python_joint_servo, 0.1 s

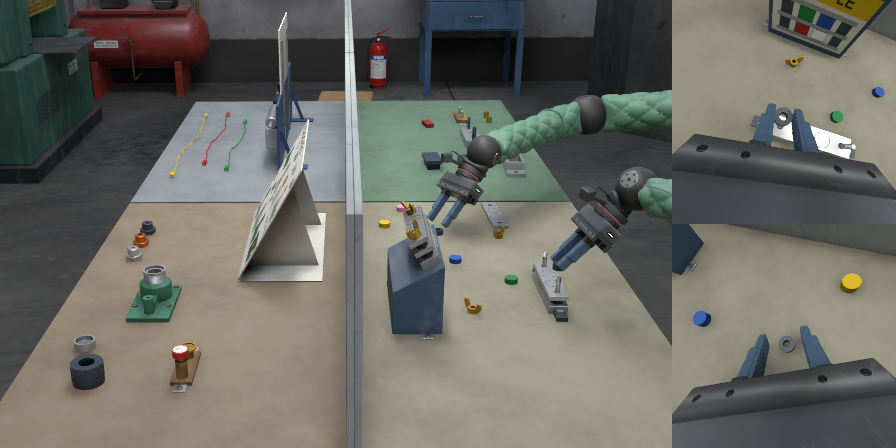R joints 78 29 -82 82 -113 48 18, 1006 -4 921, 54 44 -72, 63 -77 0, 45. L joints 81 70 -82 122 -134 72 69, 776 400 995, 68 13 -72, 19 -98 0, 24. Torso joints 623. Camera 1112 2035 1730, 7 -92 -38, -100 -7 -1
right.servo_j([1.368, 0.505, -1.433, 1.437, -1.976, 0.837, 0.318])
right.gripper.move(0.045)
left.servo_j([1.409, 1.229, -1.428, 2.133, -2.335, 1.251, 1.201])
left.gripper.move(0.024)
torso.move(0.623)

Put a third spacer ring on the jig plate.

right.servo_j([1.369, 0.504, -1.432, 1.437, -1.976, 0.837, 0.317])
left.servo_j([1.389, 1.224, -1.432, 2.142, -2.360, 1.252, 1.225])
left.gripper.move(0.012)
